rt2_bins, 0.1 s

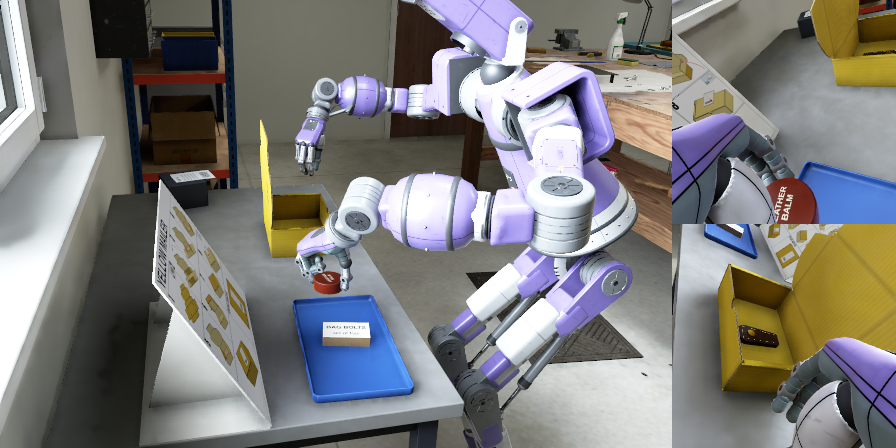R 430 -430 114, 0 0 -100, 57 82 0, 31, tips 15 24 124, 24 70 125, 6 70 125, -10 40 66. L 499 239 117, -17 -17 -97, -72 70 1, 49, tips 15 -13 124, 24 -76 125, 6 -77 125, -10 -42 56. Base. Camera 685 1249 655, -18 -91 -39, -98 18 2

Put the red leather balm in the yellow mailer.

0 128 128 128 128 128 128 172 128 128 128 128 128 128 128 128 128 128 128 128 127 110 128 128 128 132 165 128 128 128 128 128 128 128 128 128 128 128 128 128 128 128
